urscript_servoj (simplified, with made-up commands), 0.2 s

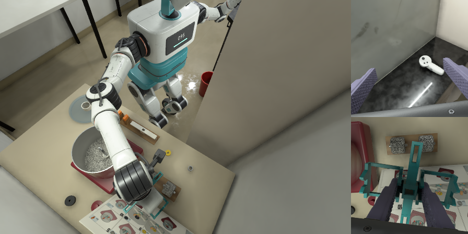R joints 109 54 -91 39 -94 108 -105, 508 -576 1022, 0 0 -100, 100 -2 0, 44. L joints -5 67 60 119 -74 90 -5, 395 391 1137, 72 -46 -52, -50 -86 6, 128. Torso joints 300. Base. Camera 581 -577 1627, -28 41 -87, 74 67 8
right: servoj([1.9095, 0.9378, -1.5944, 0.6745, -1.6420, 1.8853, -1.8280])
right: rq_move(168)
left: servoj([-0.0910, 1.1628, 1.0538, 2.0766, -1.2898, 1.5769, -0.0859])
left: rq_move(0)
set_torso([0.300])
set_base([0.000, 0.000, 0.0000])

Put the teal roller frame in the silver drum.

right: servoj([1.9103, 0.9343, -1.5947, 0.6725, -1.6428, 1.8860, -1.8275])
right: rq_move(188)
left: servoj([-0.0916, 1.1605, 1.0541, 2.0759, -1.2914, 1.5767, -0.0882])
set_base([-0.038, 0.002, -0.0995])
